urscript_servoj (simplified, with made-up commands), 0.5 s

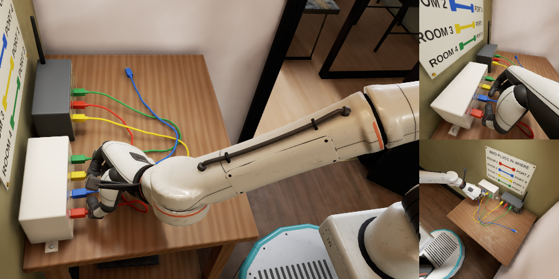R joints 6 22 104 -75 45 131, 730 -191 49, 52 -1 -85, -3 -100 -1, 11, tips 21 43 154, 25 86 157, 9 64 89, -14 61 79, -33 59 72. Torso joints 374. Base. Camera 673 212 717, -26 -60 -76, -96 21 16
servoj([0.1060, 0.3911, 1.8153, -1.3095, 0.7882, 2.2942])
rq_move(234)
set_thumb([0.021, 0.043, 0.154])
set_index([0.025, 0.086, 0.157])
set_middle([0.009, 0.064, 0.089])
set_ring([-0.014, 0.061, 0.079])
set_little([-0.033, 0.059, 0.072])
set_torso([0.374])
set_base([0.000, 0.000, 0.0000])

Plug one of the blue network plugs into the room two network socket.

servoj([0.1129, 0.3709, 1.8457, -1.3202, 0.7700, 2.2771])
rq_move(246)
set_thumb([0.025, 0.047, 0.155])
set_middle([0.009, 0.062, 0.104])
set_ring([-0.015, 0.058, 0.087])
set_little([-0.030, 0.057, 0.079])
set_base([0.000, 0.000, 0.0001])
